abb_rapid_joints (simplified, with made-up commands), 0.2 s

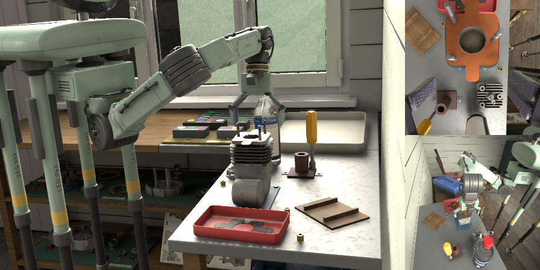R joints 10 118 -77 108 118 -107 -10, 515 283 189, 9 -22 -97, -93 -38 0, 120. Torso joints 614. Base. Camera 1313 -813 536, -65 71 -26, 75 66 -8
MoveAbsJ [9.6,117.6,-76.7,108.2,118.2,-106.5,-10.1], v10, fine, tool0;
g_MoveTo 119.8;
Set_torso [614.3];
Set_base [0.0,0.0,0.0];

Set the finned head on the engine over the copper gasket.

MoveAbsJ [8.9,118.4,-75.8,106.6,119.0,-107.7,-10.4], v80, fine, tool0;
Set_base [-0.1,0.0,0.0];
